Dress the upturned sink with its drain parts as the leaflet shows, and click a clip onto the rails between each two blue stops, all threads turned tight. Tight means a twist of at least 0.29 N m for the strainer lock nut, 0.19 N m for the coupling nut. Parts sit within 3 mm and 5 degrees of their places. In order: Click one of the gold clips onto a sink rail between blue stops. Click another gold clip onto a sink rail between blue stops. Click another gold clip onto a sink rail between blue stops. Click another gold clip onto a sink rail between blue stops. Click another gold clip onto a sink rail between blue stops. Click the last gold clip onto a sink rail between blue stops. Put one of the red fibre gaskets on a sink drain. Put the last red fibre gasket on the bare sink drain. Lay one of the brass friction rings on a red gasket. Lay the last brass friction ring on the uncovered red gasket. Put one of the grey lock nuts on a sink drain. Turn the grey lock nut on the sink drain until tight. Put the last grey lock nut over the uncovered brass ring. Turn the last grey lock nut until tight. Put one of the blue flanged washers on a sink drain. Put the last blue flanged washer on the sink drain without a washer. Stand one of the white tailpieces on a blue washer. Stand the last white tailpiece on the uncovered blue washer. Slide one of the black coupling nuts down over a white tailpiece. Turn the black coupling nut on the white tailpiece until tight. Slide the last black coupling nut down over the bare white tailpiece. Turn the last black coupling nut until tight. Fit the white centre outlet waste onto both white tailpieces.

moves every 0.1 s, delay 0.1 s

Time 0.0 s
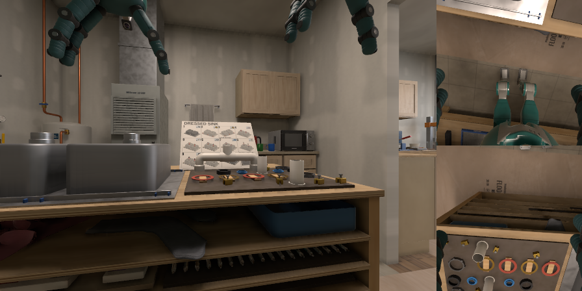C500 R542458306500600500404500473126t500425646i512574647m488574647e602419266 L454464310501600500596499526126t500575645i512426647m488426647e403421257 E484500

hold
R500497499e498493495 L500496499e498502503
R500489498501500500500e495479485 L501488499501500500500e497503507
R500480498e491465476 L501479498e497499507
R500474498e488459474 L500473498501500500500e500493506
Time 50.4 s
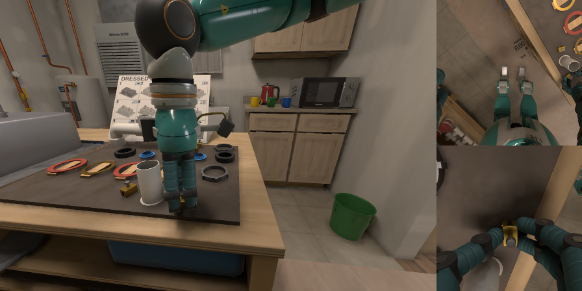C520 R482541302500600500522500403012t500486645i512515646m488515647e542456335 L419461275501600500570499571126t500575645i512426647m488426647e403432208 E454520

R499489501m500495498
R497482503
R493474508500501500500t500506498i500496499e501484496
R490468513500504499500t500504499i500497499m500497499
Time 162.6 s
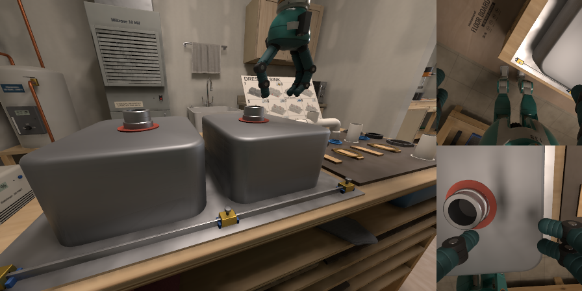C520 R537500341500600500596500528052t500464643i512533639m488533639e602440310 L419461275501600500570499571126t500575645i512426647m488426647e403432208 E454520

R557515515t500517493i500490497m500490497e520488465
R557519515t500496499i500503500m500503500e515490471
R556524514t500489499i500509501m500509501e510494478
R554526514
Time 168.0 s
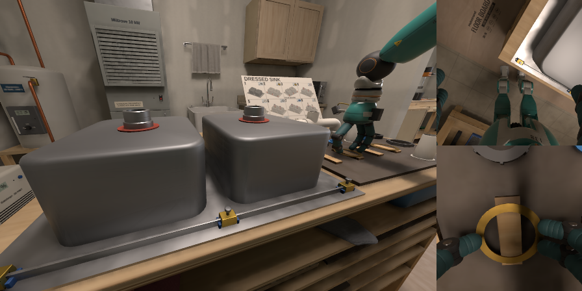C520 R599543355500600500596500528054t500465636i512535638m488536638e611439297 L419461275501600500570499571126t500575645i512426647m488426647e403432208 E454520

hold
hold
hold
R500498501i500496499m500496499
R500495500t500504499i500497499m500497499
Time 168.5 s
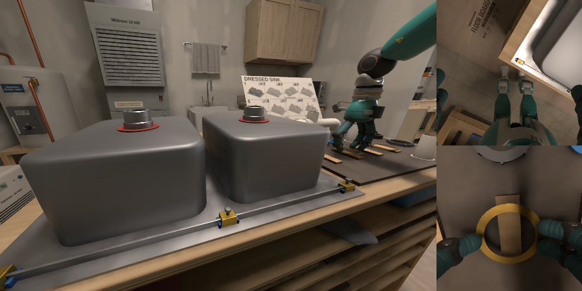C520 R599541355500600500596500528054t500465636i512535638m488536638e612438296 L419461275501600500570499571126t500575645i512426647m488426647e403432208 E454520

R498492500t500503499
R495488499i500498499
R486482496m500498499
R477477494t500503499
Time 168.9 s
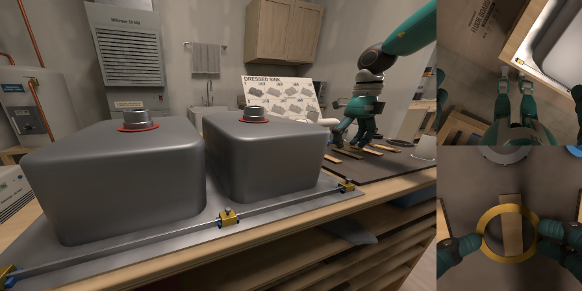C520 R598538355500600500596500528054t500464636i512535638m488535638e612437295 L419461275501600500570499571126t500575645i512426647m488426647e403432208 E454520

R466473491e503496492
R457470489t500502499e502497494
R451468488e499498499
R448468487
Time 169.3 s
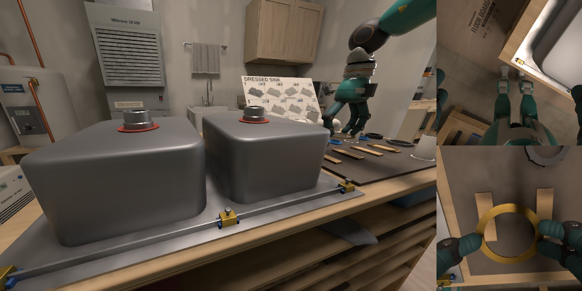C520 R584526351500600501596500528054t500464636i512535637m488536637e613435291 L420461275501600500570499571126t500575645i512426647m488426647e403432208 E454520

R445469487
R445471486i500499499
R444474486
R443477486
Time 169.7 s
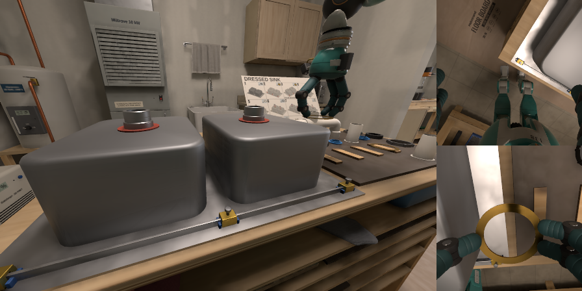C520 R560512346500600501596499528054t500464635i512535637m488536637e611435295 L419461275501600500570499571126t500575645i512426647m488426647e403432208 E454520

R442480486
R441484485
R440488485
R439491485
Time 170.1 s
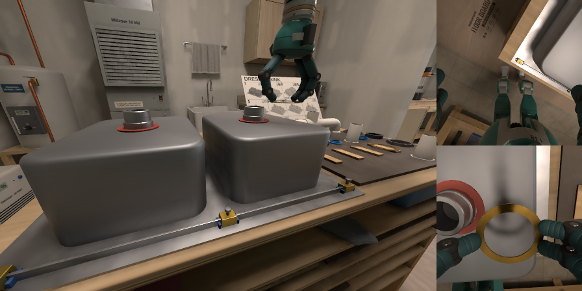C520 R534503340500600500596500528054t500464635i512535637m488536637e602441310 L419461275501600500570499571126t500575645i512426647m488426647e403432208 E454520

R438494486e449521541
R437496485499500501500e445516535
R437497485
R438498485
